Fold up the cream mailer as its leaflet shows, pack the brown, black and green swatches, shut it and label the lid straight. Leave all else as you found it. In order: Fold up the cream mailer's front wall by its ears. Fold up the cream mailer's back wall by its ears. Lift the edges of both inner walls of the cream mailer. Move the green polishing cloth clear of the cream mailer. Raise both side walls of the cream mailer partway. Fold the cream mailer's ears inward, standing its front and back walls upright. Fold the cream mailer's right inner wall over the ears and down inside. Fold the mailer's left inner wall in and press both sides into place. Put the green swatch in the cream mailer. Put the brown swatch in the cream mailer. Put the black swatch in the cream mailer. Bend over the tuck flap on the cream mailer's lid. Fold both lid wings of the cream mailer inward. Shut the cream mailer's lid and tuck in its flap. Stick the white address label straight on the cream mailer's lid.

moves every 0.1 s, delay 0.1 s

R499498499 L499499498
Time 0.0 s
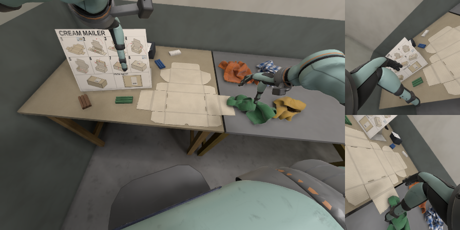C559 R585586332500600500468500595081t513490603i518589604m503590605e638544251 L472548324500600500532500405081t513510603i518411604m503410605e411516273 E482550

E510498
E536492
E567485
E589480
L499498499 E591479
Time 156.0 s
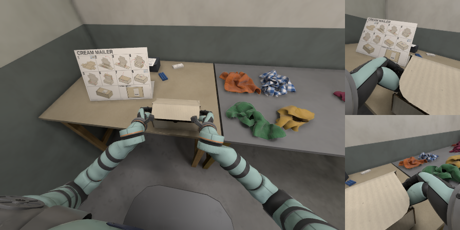C553 R531612335454558567581497558010t514529604i517554606m504549605e586617249 L477613339558558557567506426010t514471604i517445606m503452605e416619252 E510544

Rt499486500i500514498m500514500 Lt499514501i500487498m500486501
Rt499490500i500511498 Lt499509500i501492499m500490500
Ri500505499 Lt500504500i501498500
Ri500498500 L500498499i501502501
Ri500496501
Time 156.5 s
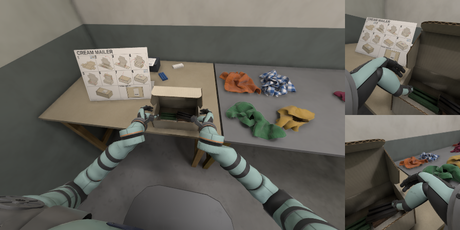C553 R531612334453558567581497559038t513515604i518569604m504564605e586617248 L477613339558558557567506426037t513485604i518434605m503437605e415619252 E510544

R500499499i500496501
hold
hold
R500498498
R500498494 L500498495
R500497490 L499497489
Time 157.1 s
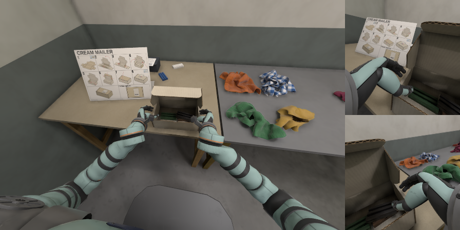C553 R531612334453558567581497559037t513515604i518564605m504564605e586617248 L477613339558558557567506426037t513485604i518436606m503436605e415619252 E510544

R500495482 L497495481
R502493477499500500500 L493493478499500500500
R507492482495500500500e499504491 L489492485495499500500e497501494
R513492490492501500500e497502498 L486492494491498500500e502501504
R516493496491501501500 L485493499489498501500e506502506
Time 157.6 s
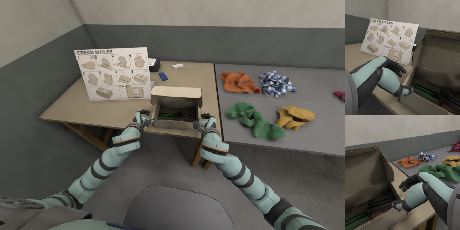C553 R532610326453560565581499559037t513515604i518564605m504564605e585619243 L474611331558560555567503426037t513485604i518436606m503436605e414619247 E510544

R514494497491501501500 L486494499490498501500e507502506
R508496497 L492495498494499501500
R503497497498500499500 L496496498
hold
hold
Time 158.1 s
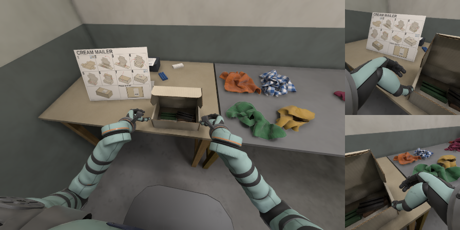C553 R538608324454567557581507558037t513515604i518564605m504564605e583620242 L468609330556568548569494428037t513485604i518436606m503436605e416620248 E510544

hold
hold
R503477499500492493500t500496500i500504500m500504500 L489499516495498499500t500497500i500504499m500503500
R506456498501484486500t500492500i500508500m500508500e504488526 L478499534490496499500t500495500i500506499m500504500
R506450499501482484500e504484532 L485499543488496499500i500505500m500504500e511492541
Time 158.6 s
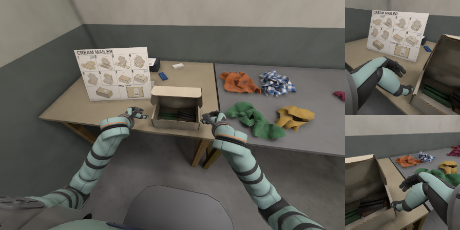C553 R539601324454571554576501564040t513513604i518566605m504566605e582619245 L465609336556570545570489430034t513484604i518438605m503438605e417619251 E510544

R505450499501482484500e499482535 L498500546488496498500t500496500i500504500m500504500e518489547
R505449498501482484500e493480537 L504499547489496498500t500497500i500504500m500504500
R503451499501481483500e488478539 L506499546489497498500t500497500i500504500m500504500
R490457504501481483500e488472541 L508500540489499495500t500497500m500503500
R475466511501482484500e501463541 L510502533489501491500t500499500i499500500m501500500
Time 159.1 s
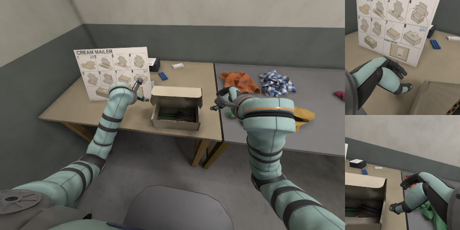C553 R541575323462584540545479587052t513507604i518572605m504572605e579609264 L464610360557576531573470438022t513478604i518444605m503444605e425613275 E510544

R464481516501482484500e507463533 L512503530488502489500t500492498i499505498m500502499
R458494519500481484500 L513504529488502488500t499500500i499500500m500499500
R456500520500481484500 L518505523489502488500t500494499i500504500m500502500
R455501521501481484500 L524505515489502488500t501488497i500508498m500505499
R455502520502481484500 L529506505488502489500t500501501i501499501m500501501
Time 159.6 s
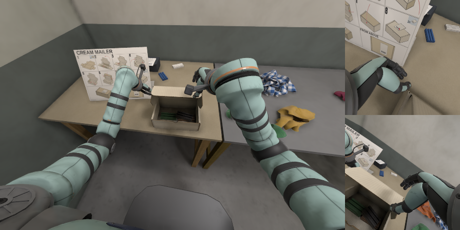C553 R520569333479593530504470595052t513507604i518572605m504572605e577591281 L472613375574566512560442446014t513473603i517448605m503445605e434603290 E510544

R455502520501481485500 L528505497489501490500m500499501
R455502520501481485500e482469518 L518502496494501493500
R455502520501482485500e485462518 Li500498500
R457506519501485488500e485461515 L501498498500500500500
R462511517502488491500e487465511 L501499497
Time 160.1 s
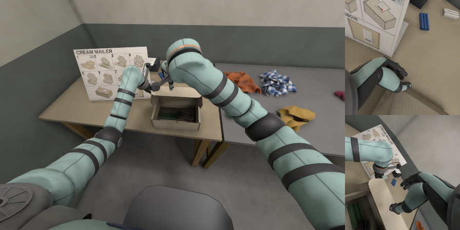C553 R495571344499596527462474589052t513507604i518572605m504572605e567573292 L482615375582557502551428453017t513475604i518446605m503446605e441600294 E510544

R478515507503493496500e497480505 L504503493
R495516497504498500500e506500500 L506506489
R501516494506500501500e507511497 L505505489
R501517496506500500500 L502502491
R501522500504500500500 L500500494
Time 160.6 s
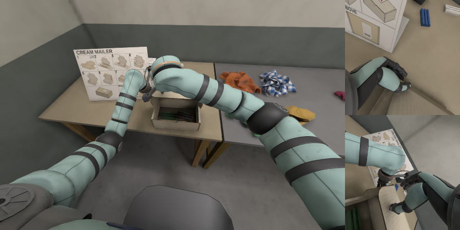C553 R487579346503594535453471583052t513507604i518572605m504572605e566566294 L484618372582557503551428453017t512475605i518446605m503446605e441603292 E510544

R501526504
R502521506502500500500
R502516504505500499500
R501516493514500499500
R499520480522500498500
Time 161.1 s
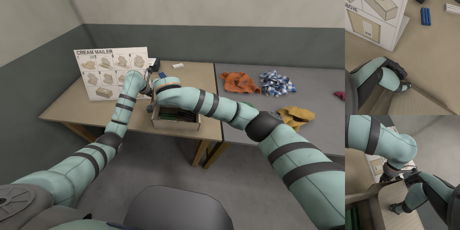C553 R487590348504590543453464581053t513506604i517573605m504572605e567573292 L484618371582557502551428453017t513475605i518446605m503446605e441604291 E510544

R498524475523500498500t500500501i501495501
R498528478519499498500e505525488
R498534483511499498500i502487502e504519490
R500528490504500499500i501496501e502513492
R500523492497500500500t500509500i501495501m500498500
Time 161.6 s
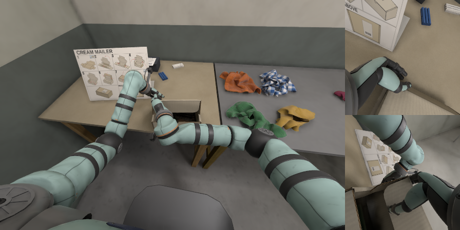C553 R486603339505572569452441565058t513503605i517575605m504572605e570586286 L484618371582557502551428453017t513475605i518446605m503446605e441604291 E510544

R500517493494500500500t500511500m500497500
R500510495495499500500i500492500
R500506498
R500503500498500500500i501492500m500498500
Ri501493500
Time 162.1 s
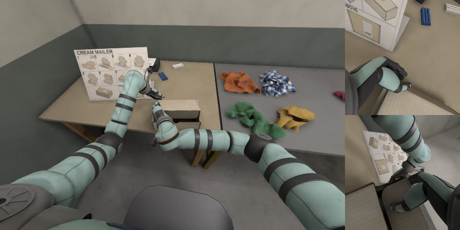C553 R486610336504576565452444568052t514508605i516575605m504570605e570590284 L484618371582557502551428453017t513475605i518446605m503446605e441604291 E510544

hold
Rt499507499
R501501500499500499500t499505500i501495501 L498496499500499500500
R502501499495498499500t500502500i500498500m500499500 L488486499500495500500
R502502498492496500500t500499500i500501500m500501500 L477475498500492500500
R503503497491495500500t499498500m500501500 L477464496500495500500
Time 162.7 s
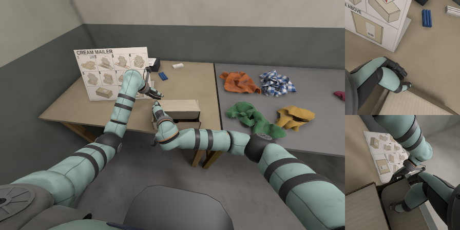C553 R486610336503578563452446569052t514508605i517575605m504569605e571590284 L481616371582557505553428455017t513475605i518446605m503446605e439603291 E510544

R504503497489495500500t498500500 L481460494501500502500
R504505495486497500500t498501500m501500500e506489505 L483472489506509509500
R503508493483499500500t498498500i500502500m501502500 L481487484511518517500
R502510493481500500500t497492500i501505501m500509500 L480494481513522521500
R502513493481500499500t498487500i501505501m500509500 L481495480513522522500e483505491
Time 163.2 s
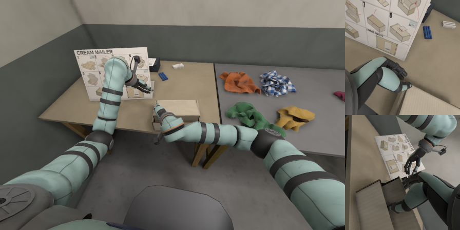C553 R487613333499590544447462576056t514508605i516579605m504575605e574586286 L469602366574567504557441444017t513475605i518446605m503446605e431601292 E510544

R502515495484499499500t499482498i502503500m500508500 L483495478513522522500
R502516497488499500500t501475497i502500500 L486495477513521521500
R501514498493500500500t504476497i502498500m501500500 L490495475512521521500
R501509498t505486499i501496501m501497501 L494495473512522522500
R501493498t505504500i500492502m500494501 L497494471513522521500
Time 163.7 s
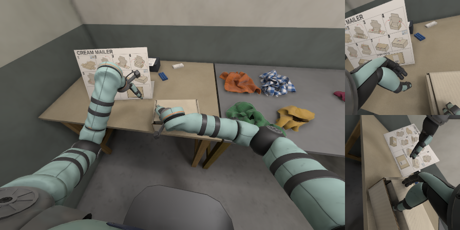C553 R488617331500598522447481583066t508506606i517584605m503585605e573584287 L459600354540592500543482412017t513475605i518446605m503446605e420604285 E510544

R501483498t504516499i500487502m500492500 L499494469513521521500
R501484498t502520499i500486502m500492500 L500494470512520520500
R501492498t501517498i500488500m500492500 L501495473511519518500
Rt501516496i500486497m500489499 L502497482507512512500
Rt501514496i500487497m500488499 L501498491502505505500
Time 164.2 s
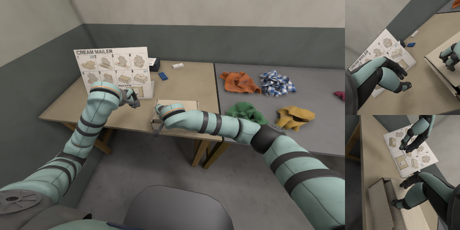C553 R488612330500598521447482583039t513520605i517569607m504574605e574582288 L457598338504599516506515401017t513475605i518446605m503446605e410605275 E510544

Rt501514495i500486496m500486498 L501498497500502501500
Rt500505499i500494499m500491500
Rt499501500i500498500m500496500
Rt498497501i500502501m500501501
Rt498494502i500504501m500502501
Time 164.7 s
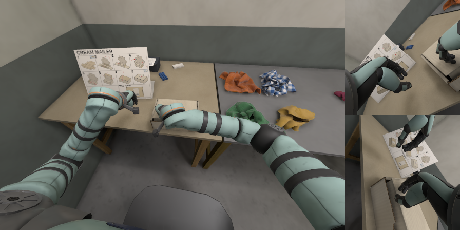C553 R488612331500598521447482583014t515530602i517555604m504559604e573582288 L457598336500598517500517402017t513475605i518446605m503446605e408604274 E510544

Rt499499501i500500501m500498500
Rt499493502i500502501m500498501 L502499499
hold
Ri501502501
Rt500497500 L501498499
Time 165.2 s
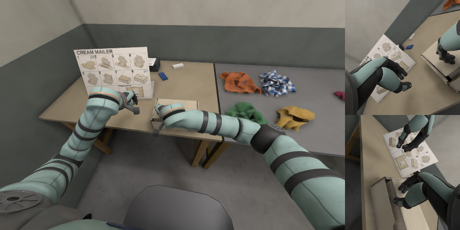C553 R488612331500598521447482583022t513523604i517557605m504558606e573582288 L457598336500598517500517402017t513475605i518446605m503446605e408605274 E510544

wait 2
Ri500501500
hold
R501498499
hold
R503498500499500500500i500501500m500501500
R510497503495500500500
R517496507492500500500
R520496509490500500500
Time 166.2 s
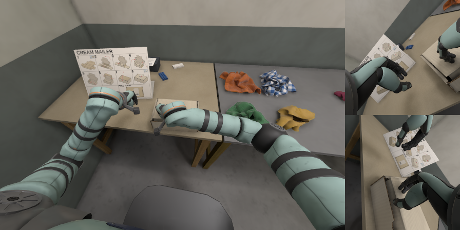C553 R490612331500598517447485583025t513521604i518559606m504558606e575581288 L458598336500598517500517402017t513475605i518446605m503446605e408605274 E510544

R520497508491500500500t499499501
R515500504495500500500
R509504500t499500500
R504509498
R502512498
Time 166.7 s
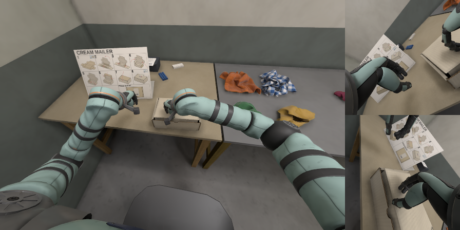C553 R498612334500600505447496585027t514520605i518559606m504559606e580579288 L457598336500598517500517402017t513475605i518446605m503446605e408605274 E510544

R501513498t498499500
R501512498
R501511499t498499500i500499500
R501508500t498495500i500501499m500503499
R501496501m500503500
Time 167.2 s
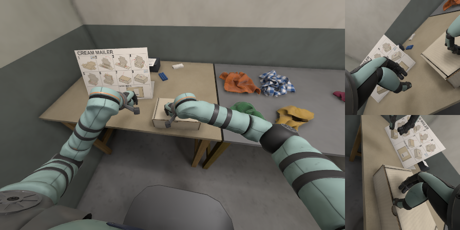C553 R498616335500600505447496585025t512522604i518560606m504559606e580581288 L457598337500598518500518402017t513475605i518446605m503446605e408605275 E510544

R501484501t499492501i500502500m500502500
R500481500t500495501i500501500
R500488497t501500501
hold
Rt501502500
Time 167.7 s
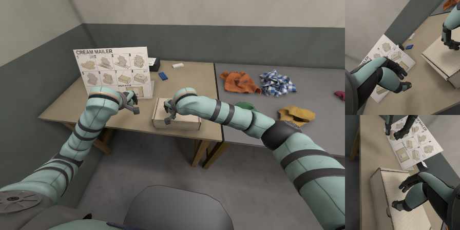C553 R498611334500600505447496585034t512515605i518561605m504561605e580578288 L457598336500599517500517401017t513475605i518446605m503446605e408604274 E510544

hold
R501499500
hold
hold
R501498498
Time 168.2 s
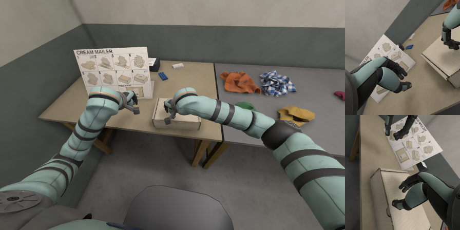C553 R498611334500600505447496585032t512517605i518561605m504561605e581578288 L457598336500599517500517401017t513475605i518446605m503446605e408604274 E510544

R502498498
hold
hold
R502497499
R508486499
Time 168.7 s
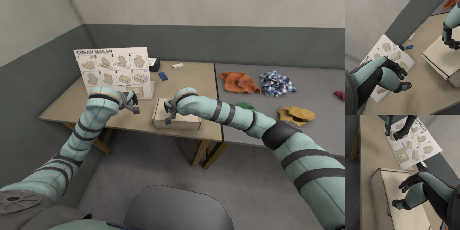C553 R498611334500600505447496585032t512517605i518561605m504561605e581578288 L457598336500599517500517401017t513475605i518446605m503446605e408605274 E510544

R516475498498499499500t500503500i500498501m500497500
R528472496490490496500i500499500m500499499
R538473495483480493500t501510498i500495499m500497499
R544476495482473493500t500502500i500498500m500499500
R547481494483470493500t501507498i500495499m500497500
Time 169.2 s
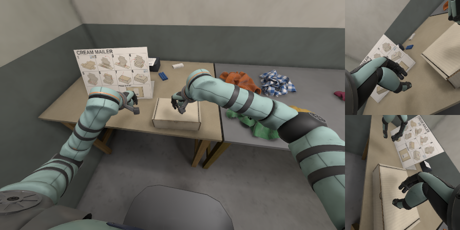C553 R510600333507599493435510575026t513521604i518559605m504559605e589568289 L457598336500598517500517402017t513475605i518446605m503446605e408605274 E510544

R548488492488468493500t500497501i500500501m500499501
R549494491492467493500
R550497491496466494500
R551499491501466494500e518502489
R552500492505466493500
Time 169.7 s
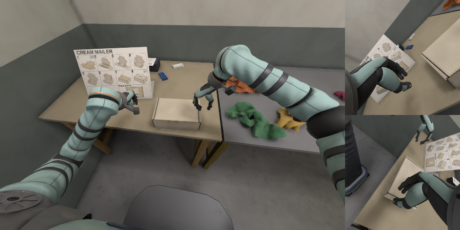C553 R537594329528595485407531521024t513521605i518558606m504558606e601560286 L457598336500598517500517402017t513475605i518446605m503446605e408605274 E510544

R551500492508467493500
R551498493511468492500
R552496494514469491500
R552494496517471490500e526510472
R552493497519474488500e524514468
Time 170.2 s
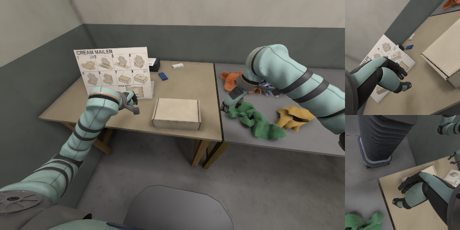C553 R566594328539589524415545472024t513521605i518558606m504558606e615562275 L457598336500599517500517401017t513475605i518446605m503446605e408605274 E510544

R552494499521476486500
R552495501522478485500
R551498502523480483500
R551501504525482482500e507540458
R551505506526485481500e499548456
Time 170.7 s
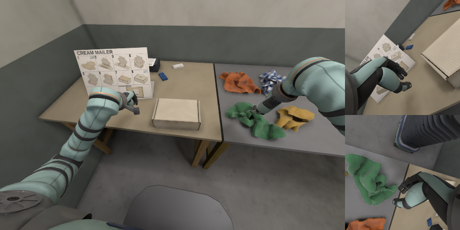C553 R594591330535559573446576464024t513521605i518558606m504558606e627573254 L457598337500598517500517402017t513475605i518446605m503446605e408605274 E510544

R551509506526487479500e492547454
R549512506525490479500e487542455
R543514505522492481500e486534461
R528511503515495486500
R513505500508498492500
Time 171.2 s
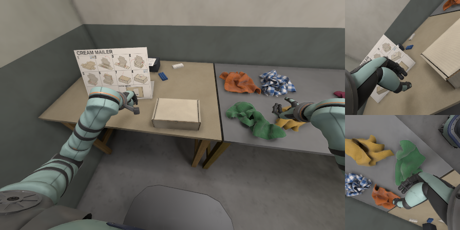C553 R620594336526509596481598496024t513521605i518558606m504558606e624595231 L457598337500598517500517402017t513475605i518446605m503446605e408605274 E510544

R504502499
R501500499
hold
hold
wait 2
R498499500
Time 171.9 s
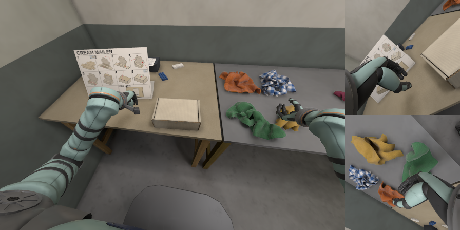C553 R624596336524500597488599503024t513521605i518558606m504558606e623597227 L457598337500598517500517402017t513475605i518446605m503446605e408605274 E510544

R497499500
hold
hold
hold
B502500503
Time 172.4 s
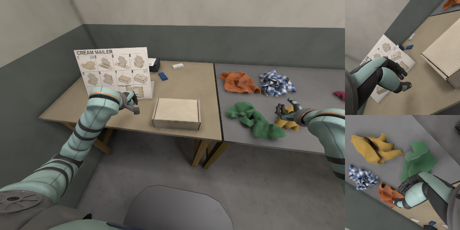C553 R623596336524500597488599503024t513521605i518558606m504558606e623598227 L457598337500598517500517402017t513475605i518446605m503446605e408605274 E510544

B506501511
B512503522
R499499502 B519504533
B525505543
B530507553
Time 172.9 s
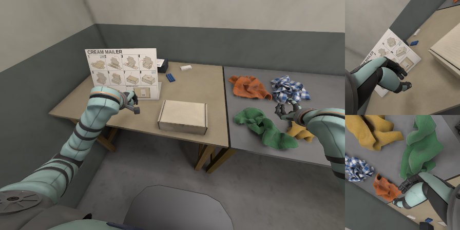C553 R623596337524500597488599503024t513521605i518558606m504558606e623598225 L457598337500598517500517402017t513475605i518446605m503446605e409605276 E510544

B534508561
B537509568
B540510572
B542510575
B542511576
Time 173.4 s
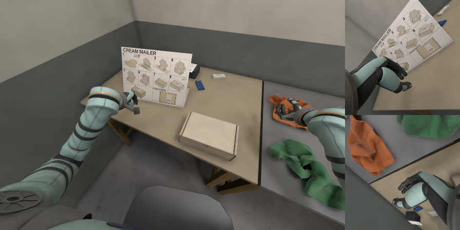C553 R623596337524500597488599503024t513521605i518558606m504558606e623598222 L457598337500598517500517402017t513475605i518446605m503446605e409605275 E510544

B542511575
B541510572
B538509568
B534508563
B530507554
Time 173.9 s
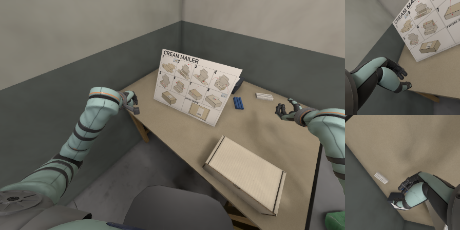C553 R623596336524500597488599503024t513521605i518558606m504558606e623597222 L457598336500599517500517401017t513475605i518446605m503446605e409605274 E510544

B525506545
B520505535
B514503525
B507501513
hold
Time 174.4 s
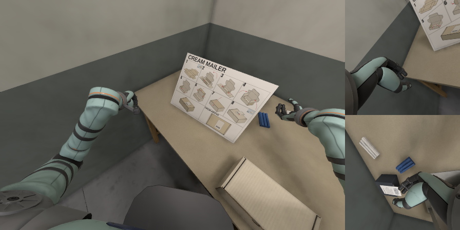C553 R623596336524500597488599503024t513521605i518558606m504558606e623597225 L457598336500599517500517401017t513475605i518446605m503446605e408604273 E510544

hold
hold
hold
hold
hold
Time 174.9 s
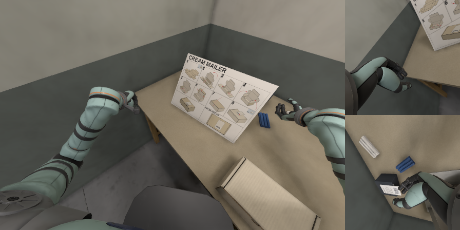C553 R623596337524500597488599503024t513521605i518558606m504558606e623598228 L457598337500598517500517402017t513475605i518446605m503446605e408605275 E510544

hold
hold
R496514510500497500500
R493531522500494500500
R493536526500494500500
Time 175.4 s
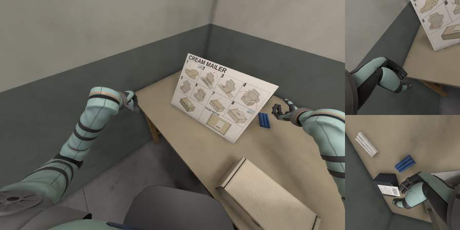C553 R622601340521500598488599502024t513521605i518558606m504558606e622598229 L457598337500598517500517402017t513475605i518446605m503446605e408605275 E510544

R492535527500494500500e486511518
R490530527500494499500e485509522
R490523526500494499500e488504523
R493513518
R497505508500499500500
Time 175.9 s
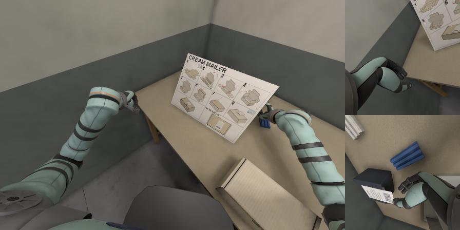C553 R617618355510500599488599501024t513521605i518558606m504558606e615603239 L457598337500598517500517402017t513475605i518446605m503446605e408605274 E510544

R498500502
hold
hold
hold
R502501514
R503504528
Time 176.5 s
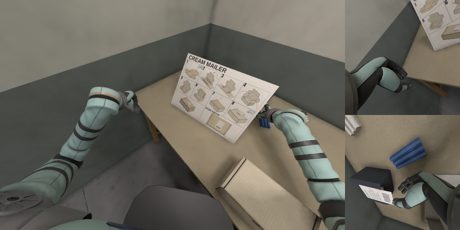C553 R617619356510500600488599501024t513521605i518558606m504558606e614603241 L457598337500598517500517402017t513475605i518446605m503446605e408605274 E510544

R502502526
R502499517
R501498509
R500498503
R500498500
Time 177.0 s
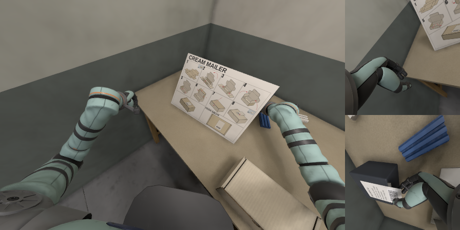C553 R618620367510500600488599501024t513521605i518558606m504558606e611600251 L457598336500599517500517401017t513475605i518446605m503446605e408605274 E510544

hold
hold
Rt500504500i500496500m500496500
Rt500506500i500493500m500494500
Rm500494500
Rt500506500i500493500m500494500
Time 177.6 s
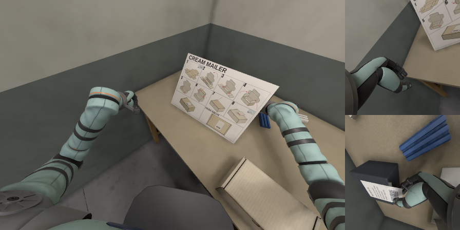C553 R618620368510500600488599501018t513524605i518555606m504555606e611600252 L457598336500599517500517401017t513475605i518446605m503446605e408605274 E510544

Rt500505500i500493500m500494500
Rt500505500i500493500m500494500
Rt500506499i500493499m500494499
Rt500506499m500494499
Rt500505500
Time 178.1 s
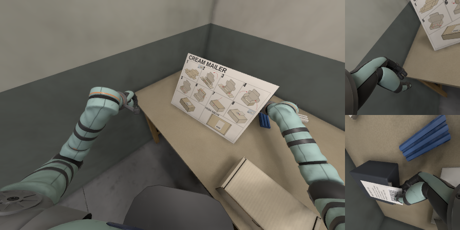C553 R618620368510500600488599501001t513531605i518545606m504545606e611600252 L457598337500598517500517402017t513475605i518446605m503446605e408605274 E510544

Rt500504499i499497499m500499499
Rt501512495i499492497m500497498
Rt502519491i498488494m500494496
Rt502519491i499487494m501493496
R499498499i499487494m501493496
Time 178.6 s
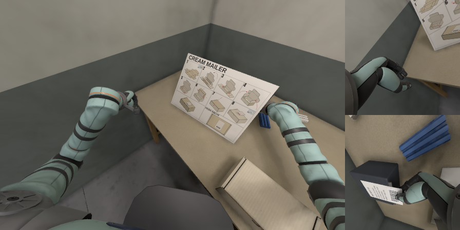C553 R618620368510500600488599501000t513534604i517541605m503544605e611600252 L457598337500599517500517401017t513475605i518446605m503446605e408605274 E510544

R498497499t503519492
R498492498
R498485497
R498474493e504497498
R498467490e507496496
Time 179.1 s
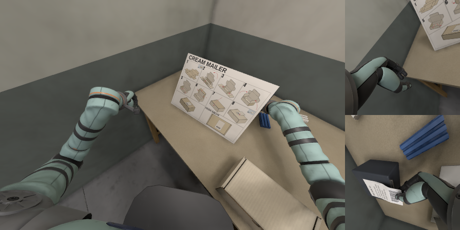C553 R617617368510500600488599501000t513534604i518541605m504543605e612599252 L457598336500599517500517401017t513475605i518446605m503446605e408605274 E510544

R499475491t502517493i498489495m500495498e507495497
R501487494t502519491i498487494m500494497e504497498
R501494497t502516493i498489495m500495498
R500497499t502513495i499491496m500496498
Ri500490496
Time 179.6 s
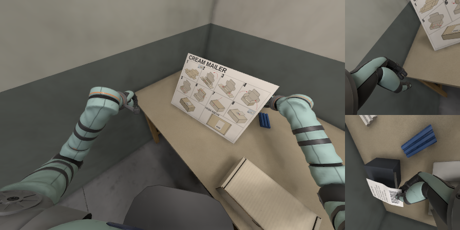C553 R618607364510500600488599501000t512534604i517542605m504543605e615597250 L457598337500598517500517402017t513475605i518446605m503446605e408605274 E510544

hold
R500497496t501513495
R505492482
R510487466501501500500
R509484459501502500500t502514494e514500466
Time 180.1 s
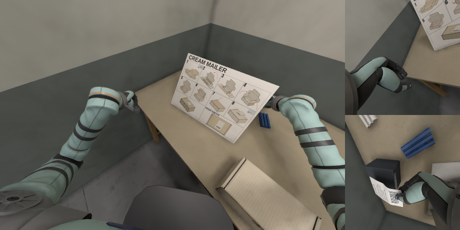C553 R619606361510500600488599501000t513534604i518541605m504543605e617597246 L457598336500599517500517401017t513475605i518446605m503446605e408605274 E510544

R507482458500503500500t502516493i499489495m500495498e513498467
R503480459t502518492i498487494e512495468
R499480461500502500500t502519491m500494497
R497480462500502500500i495490495
R497482466500502500500i496489495
